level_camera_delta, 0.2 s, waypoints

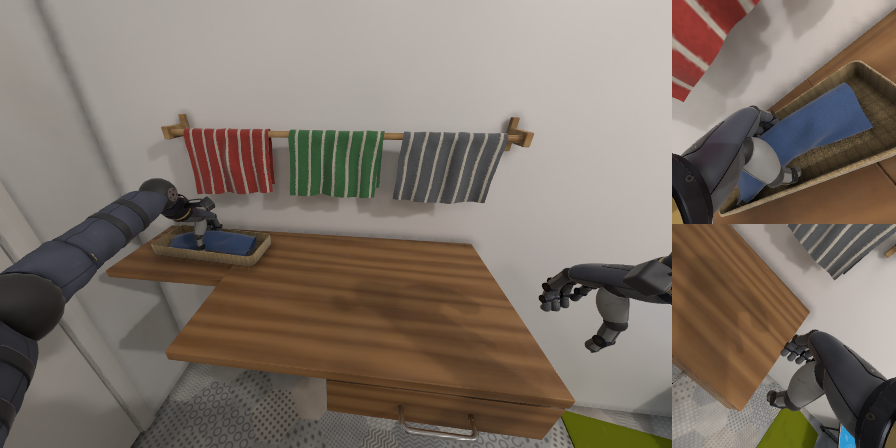R 374 325 277, 0 100 0, -9 0 100, 60, tips 15 9 124, 21 84 125, 4 84 126, -12 85 121, -28 87 109. L -375 402 633, 0 100 0, -12 0 -99, 60, tips 15 -9 124, 21 -84 126, 4 -85 125, -12 -85 122, -28 -87 109. Base. Head 5 28. Camera 1227, 0 47 88, 100 0 0

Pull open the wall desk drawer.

R500500500500500500499t500500500i500500500m500500500r500500500l500499500 L500498501500500500501t500500500i500499500m500499500r500500500l500500500 B500500500
